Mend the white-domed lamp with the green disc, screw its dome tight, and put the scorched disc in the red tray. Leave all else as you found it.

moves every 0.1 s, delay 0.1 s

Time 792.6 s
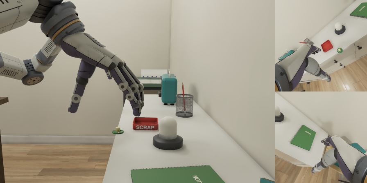C510 R485531366500600500600500498096t515488623i521606624m504606625r487607622l472604602e418512300 L458532503500600500400500502096t515512623i521394624m504394625r488393622l472396602e378532540

hold
R500498500 L500497500
R500491500e500491500 L500491500e500491500
R500482500e500482500 L500483500e500482500
R500474500e500475500 L500475500e501476500
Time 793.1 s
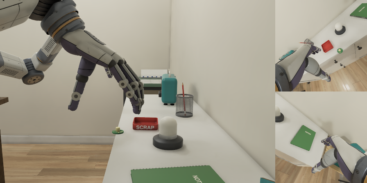C510 R485529366500600500600500498096t515488623i521606624m504606625r487607622l472604602e418511300 L459530503500600500400500502096t515512623i521394624m504394625r488393622l472396602e379531540

R499472500e501475501 L499472500e503475500
R500475500e501477501 L500474500e502477500
R501478500e500478500 L500478500e500478500
R500479500e500479500 L500480500e499479500
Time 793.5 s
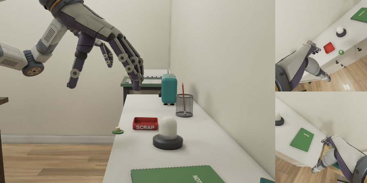C510 R485518366500600500600500498096t515488623i521606624m504606625r487607622l472604602e419501300 L458519503500600500400500502096t515512623i521394624m504394625r488393622l472396602e379522540

R500479500e500479500 L500479500e499479500
R500483500e499480499 L500483500e497480500
R500491500 L500491500e497487500
Le498494500
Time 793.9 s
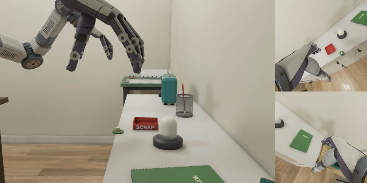C510 R485511366500600500600500498096t515488623i521606624m504606625r487607622l472604602e419493300 L458512503500600500400500502096t515512623i521394624m504394625r488393622l472396602e379513540

hold
L501499500
hold
hold
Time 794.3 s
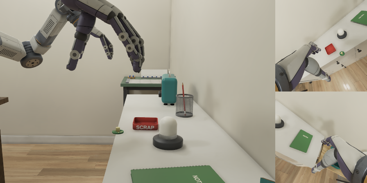C510 R485511366500600500600500498096t515488623i521606624m504606625r487607622l472604602e418492300 L458512503500600500400500502096t515512623i521394624m504394625r488393622l472396602e378512541

B500502497
B500508487
B500518471
B499529455
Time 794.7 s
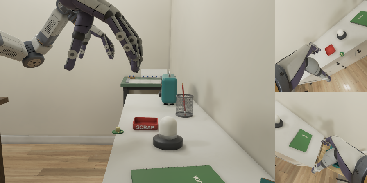C510 R484511364500600500600500495096t515488623i521606624m504606625r487607622l472604602e417492300 L461512501500600500400500505096t515512623i521394624m504394625r488393622l472396602e380512541

B498537442
B497543433
B494544428
B492544428
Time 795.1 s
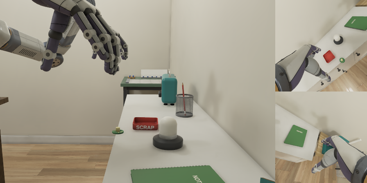C510 R474511355500600500598500478096t515488623i521606624m504606625r487607622l472604602e399492302 L475512494500600500402500522096t515512623i521394624m504394625r488393622l472396602e401512546

B491539433
B490534439
B490526452
B492518466
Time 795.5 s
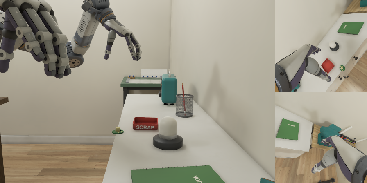C510 R460511347500600500592500462096t515488623i521606624m504606625r487607622l472604602e374492309 L485512484500600500408500539096t515512623i521394624m504394625r488393622l472396602e425512548

B496509482
hold
hold
hold
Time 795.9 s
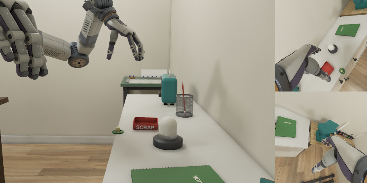C510 R453511344500600500590500456096t515488623i521606624m504606625r487607622l472604602e365492313 L487512479500600500411500545096t515512623i521394624m504394625r488393622l472396602e431512548

hold
hold
hold
hold
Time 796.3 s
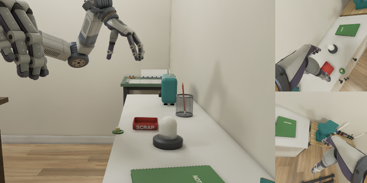C510 R453511344500600500590500456096t515488623i521606624m504606625r487607622l472604602e365492313 L487512479500600500410500545096t515512623i521394624m504394625r488393622l472396602e431512547

hold
hold
Li501500500r500511501l500502501
Li502500500m501500500r500542494l502524507
Lm502500500r502564467l506554496
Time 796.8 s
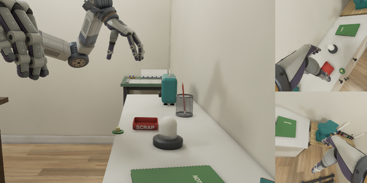C510 R453511344500600500590500456096t515488623i521606624m504606625r487607622l472604602e365492313 L487512479500600500410500545096t515512623i521394624m504394625r488395622l472396602e431512548

Li502500500r503552448l507562468
Lr502525453l504539454
Lr501504475l502513465
Ll501500485
